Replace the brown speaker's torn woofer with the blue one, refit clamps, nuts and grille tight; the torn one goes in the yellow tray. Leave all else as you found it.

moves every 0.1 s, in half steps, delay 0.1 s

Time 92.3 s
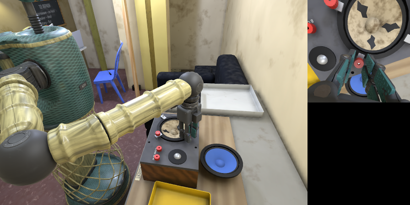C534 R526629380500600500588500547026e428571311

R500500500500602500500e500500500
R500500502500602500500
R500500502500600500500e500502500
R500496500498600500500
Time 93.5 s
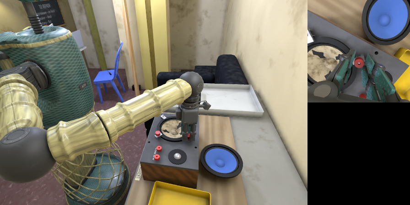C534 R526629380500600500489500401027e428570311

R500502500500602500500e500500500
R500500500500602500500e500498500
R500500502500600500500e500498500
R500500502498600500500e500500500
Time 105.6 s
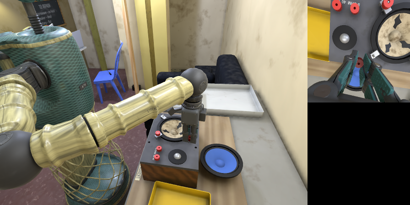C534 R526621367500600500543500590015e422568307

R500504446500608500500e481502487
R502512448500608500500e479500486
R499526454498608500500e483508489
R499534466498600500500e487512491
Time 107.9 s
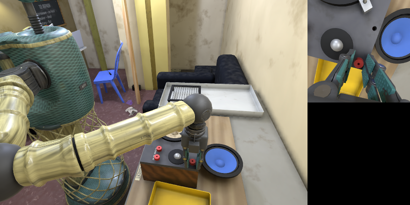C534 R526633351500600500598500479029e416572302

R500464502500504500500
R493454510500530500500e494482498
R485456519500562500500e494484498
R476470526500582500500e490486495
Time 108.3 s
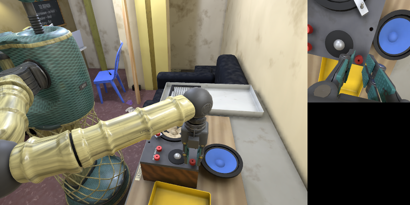C534 R525625352500600500593500464028e415569302

R472482532500588500500e490488495
R469490536500588500500e492494495
R469494538500590500500e492498495
R467496538500590502500e494492498
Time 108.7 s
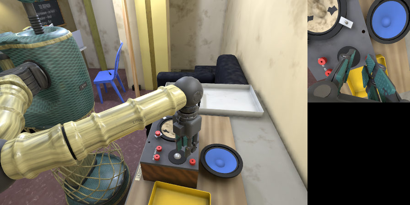C534 R519622359501600500553499415028e413567301

R467498538500590502500e494492498
R469498538500590500500e496498498
R469498538500592500500e492496495
R467500538500590500500e494492498
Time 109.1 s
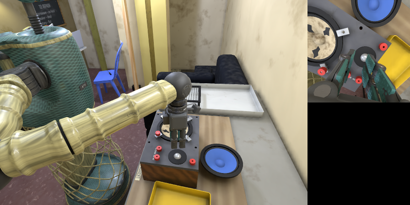C534 R512621367501600499487499401028e411566300

R467500538500590500500e498494500
R469500538500590500500e496496498
R469500538502590500500e498494500
R467500538502590500500e498494500
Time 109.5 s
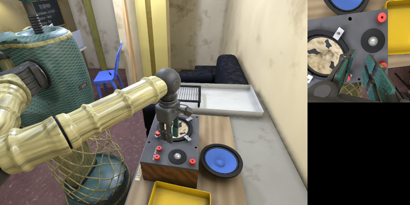C534 R506621374501600499434500425028e411565300

R467498538500590500500e496494498
R467498538500590500500e502492502
R469502536500586500500e502492502
R474504532500578500500e504498502
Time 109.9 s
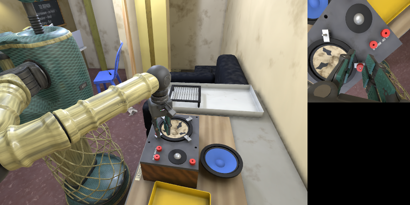C534 R499622382501600499402501482028e410563300

R480504523502554500500
R491502509502526500500
R498500502
hold
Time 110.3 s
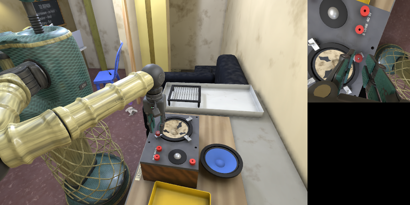C534 R495622386501600500403501522029e411563300

hold
Re502512500
Re504528500
Re502538498
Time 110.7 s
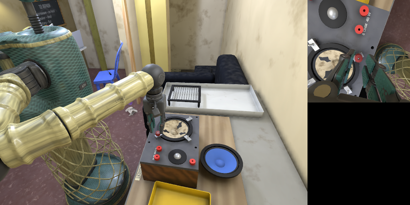C534 R495622386501600500403501523028e411563300

Re502546498
Re506548502
Re506546500
Re508552505
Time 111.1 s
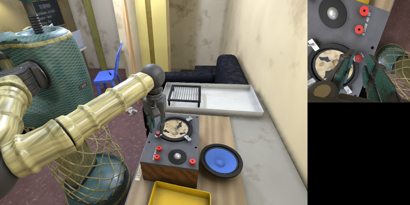C534 R495622386501600500403500522029e411572300

Re506536504
Re506518502
Re504516504
hold
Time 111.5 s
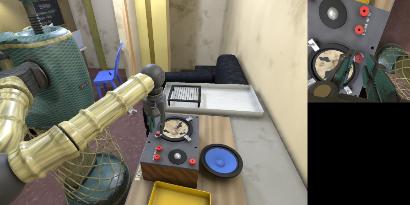C534 R495622386500600500403500522028e412577300

hold
hold
R500512502e502524502
R500524502
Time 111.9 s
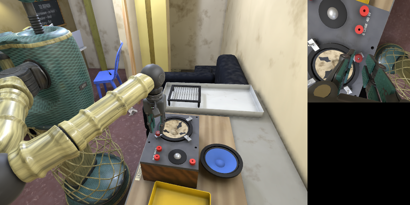C534 R495622386501600500403501522028e412577300

R500530500
R500528500
R500520500
R500510500
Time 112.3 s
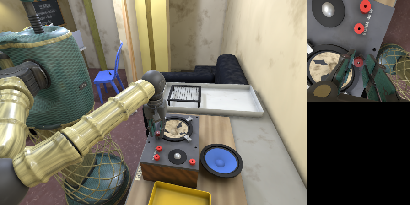C534 R495629386500600500403500522028e411581300

R500504500
hold
R500500502500500500471
hold
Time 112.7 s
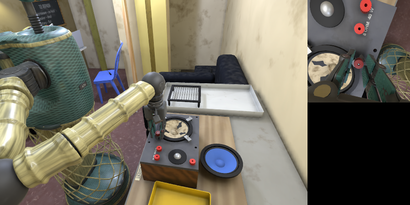C534 R495630386501600500403501522028e411582300

hold
hold
hold
hold
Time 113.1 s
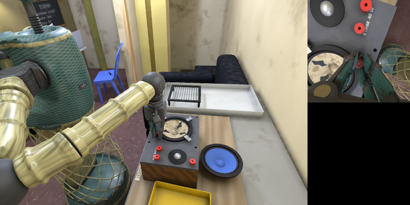C534 R495630386501600500403501522015e411582300

R500500500500458502500e504502502
R500500500500416502500e506504504
R500500500500400502500e504500502
R500500500500400502500e504496502
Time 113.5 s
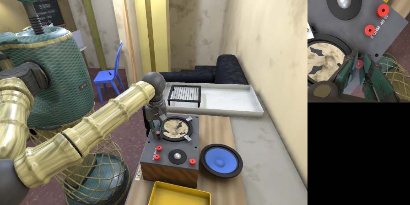C534 R495630386500600500401500483015e411582300

R500500500500400502500e500500500
R500500500500398502500e500500500
R500500500500398502500e504498502
R500500500500398502500e502498500
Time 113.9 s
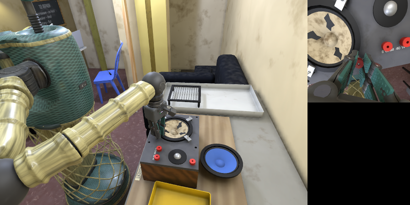C534 R495630386500600500447500415015e411582300

R500500500500398502500e504500502
R500500500500398502500
R500500500500400502500e500502500
R500500500500400502500
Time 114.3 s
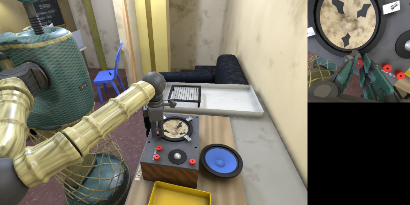C534 R495630386500600500520500402015e412582300

R500500500500400502500e504500502
R500500500500400502500
R500500500502398502500e500504500
R500500500502398502500
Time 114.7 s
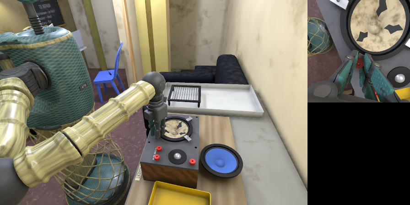C534 R495630386500600500576500435015e412581300

R500500500500400502500e498500498
R500500500500400502500e498502498
R500500500502398502500e500504500
R500500500502398502500
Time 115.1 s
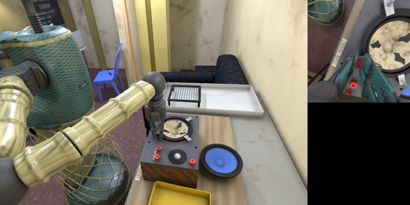C534 R495629386500600500599500514015e412582300

R500500500500398502500e504498502
R500500500500398500500
R500500500500400500500e500500500
R500500500500400502500e500506500
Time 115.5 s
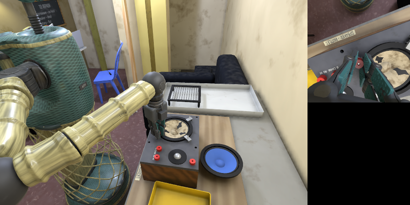C534 R495629386500600500569500572015e412581300

R500500500502400502500
R500500500502398502500e498498498
R500500500500424500500
R500500500500466500500
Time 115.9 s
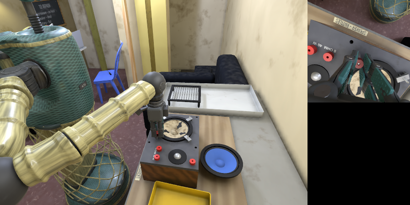C534 R495629386500600500503500600015e412581300

hold
hold
R500500500500516500511
R500500500500536500500e502506502
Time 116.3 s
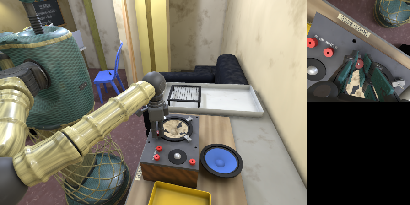C534 R495629386500600500500500600017e412580300

R500500502500564500500
R500500502500588500500e500500500
R500498502498598500500e504502502
R500500502498600500500
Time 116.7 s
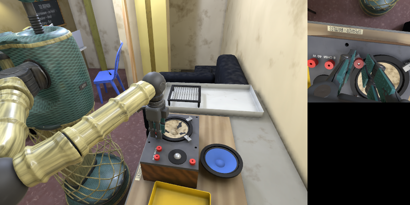C534 R495629386500600500547500588026e412581300

R500500500500602500500e502502502
R500498500500602500500e496504498
R500500502500600500500e502504502
R500500502498600500500e498500498
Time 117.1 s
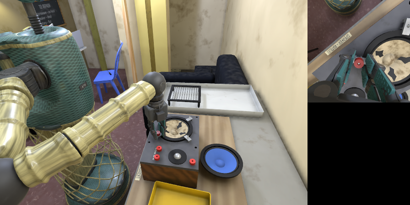C534 R495629386500600500597500523026e412581300

R500500502498602500500e498502498
R500498500498602500500
R500500500500600500500e502502502
R500498502500600500500e502506502
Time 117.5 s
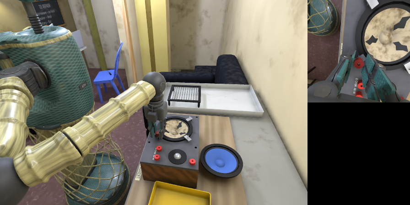C534 R495630386500600500591500458026e412581300

R500500502498602500500e498504498
R500500500498600500500e498500498
R500500502500600500500e500500500
R500498502500602500500e500502500
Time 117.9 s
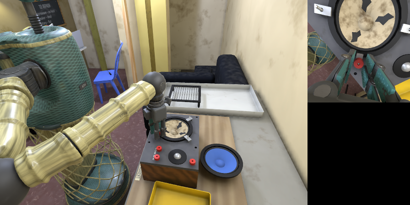C534 R495630386500600500538500407026e412582300

R500498500498602500500
R500500500498600500500e500502500
R500498502500600500500
R500500502500602500500e500502500
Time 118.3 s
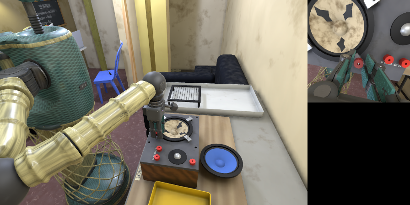C534 R495629386500600500463500407026e412582300

R500500500498600500500e500506500
R500500500498600500500
R500498502498600500500e498500498
R500500502500598500500
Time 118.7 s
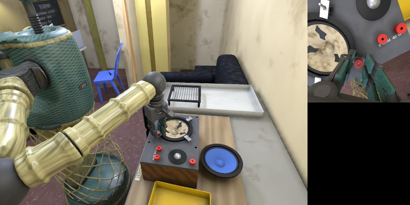C534 R495629386499600500406499466026e412582300

R500500502500568500500e500502500
hold
hold
hold
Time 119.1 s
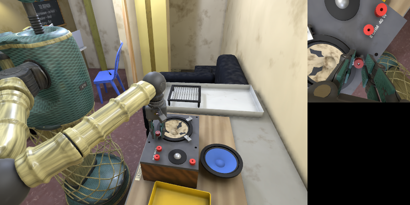C534 R495629386499600500400499495026e412582300

R500500500500500500474
R500500500
hold
hold
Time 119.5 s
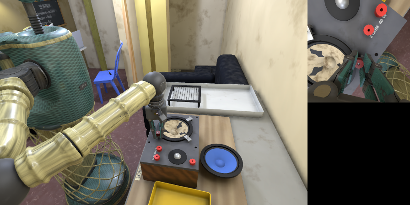C534 R495629386499600500400499496016e412582300

R500500502500484500500
R500500502500446500500e500504500
R500498502500414500500
R500498502500402500500e498500498
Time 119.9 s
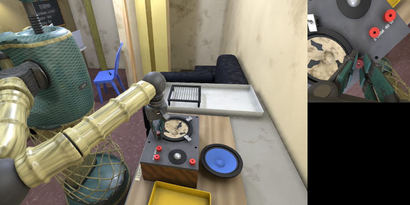C534 R495629386499600500405499469015e412582300

R500500502502400500500
R500498502502398500500e500502500
R500498502502398500500
R500498500502400500500e496502498
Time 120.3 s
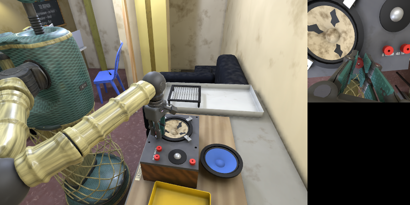C534 R495629386500600500451499413015e412582300

R500498500502400500500e498504500
R500498500502400500500
R500498500502398500500e502498502
R500498500500398500500
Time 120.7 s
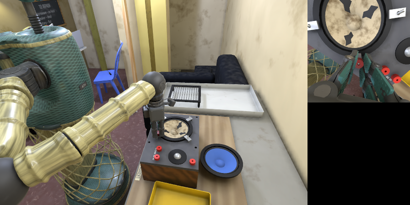C534 R495629386500600500533500406015e412581300

R500498500502398500500e498504500
R500498500502400502500
R500498500500400502500e498500498
R500498500500398500500e500506500
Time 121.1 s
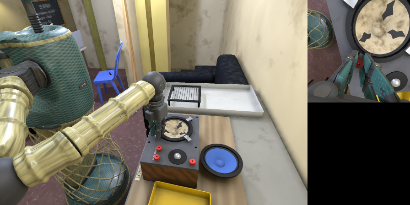C534 R495629386500600500589500455015e412581300

R500498500500400500500
R500498500500400502500e502494500
R500498500500398502500e498500498
R500498500500398500500
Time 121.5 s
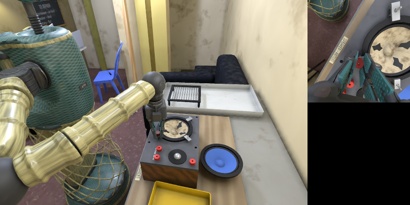C534 R495629386500600500598500519015e412581300

R500498500500400502500e498498498
R500498500500400502500e504504502
R500498500500400502500
R500498500500400502500e498498498
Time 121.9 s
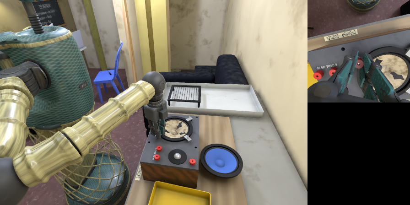C534 R495629386500600500559500581015e411581300

R500498500500398502500e498502498
R500498500500398502500
R500498500500404502500e504500502
R500498500500438502500
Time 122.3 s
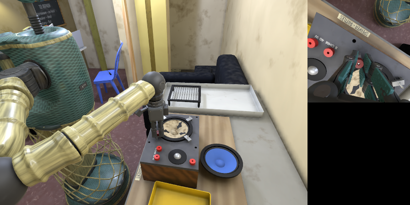C534 R495629386500600500488500599015e411580300

R500498500500476500500
hold
hold
R500498500500516500511
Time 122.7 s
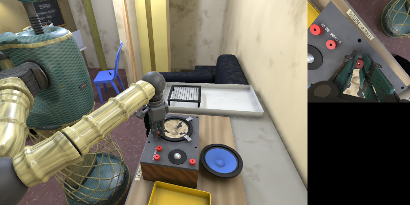C534 R495629386500600500469500595015e411581300

R500498500500536500500
R500498500500566500500e502502502
R500498500500590500500
R500498500500600500500e500500500
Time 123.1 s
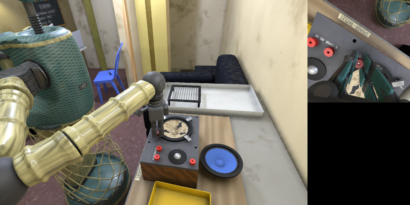C534 R495629386500600500504500600017e412581300

R500500502500600500500e500508500
R500502502500600500500
R500500502500600500500e500500500
R500498502500600500500e500504500
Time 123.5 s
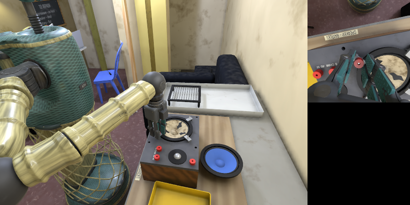C534 R495629386500600500577500563026e411581300

R500500502500600500500e500504500
R500500500498602500500e500502500
R500500500498602500500
R500498502500602500500e500500500
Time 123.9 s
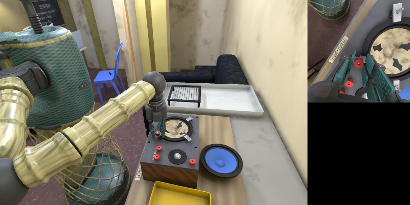C534 R495629386500600500600500503026e411581300

R500500502500602500500
R500500500500602500500e502504502
R500498500498602500500
R498500502500602500500e502502502
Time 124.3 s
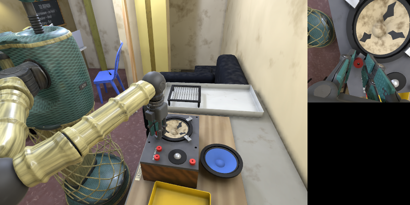C534 R495629386500600500574500433026e412581300

R500498502500600500500e500504500
R500500502500600500500e500504500
R500500500498600500500e500504500
R500500500498602500500
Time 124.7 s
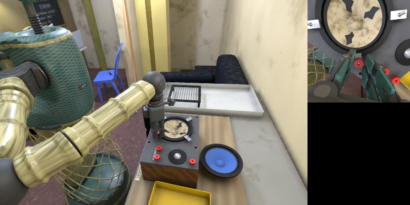C534 R495629386500600500499500400026e412582300

R500500502500602500500e500500500
R500500502500600500500e500506500
R500500500500600500500
R500498500500602500500e500496500
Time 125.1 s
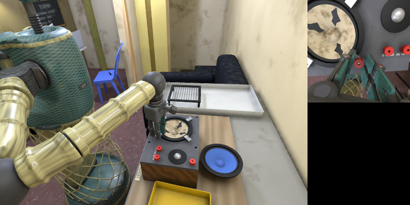C534 R495629386500600500431500428026e412581300

R500498502500598500500e500502500
R500498502500566500500
R500500500500528500500
hold
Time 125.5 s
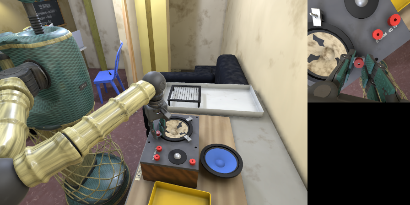C534 R495629386500600500405500468026e412581300

R500500502
R500498502500500500473
hold
hold
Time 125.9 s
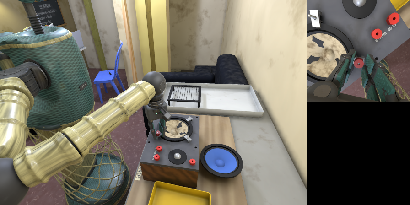C534 R495629386500600500405500470020e412581300

hold
R500500502498496500500
R500500502500466500500e500504500
R500500502500426500500e500504500
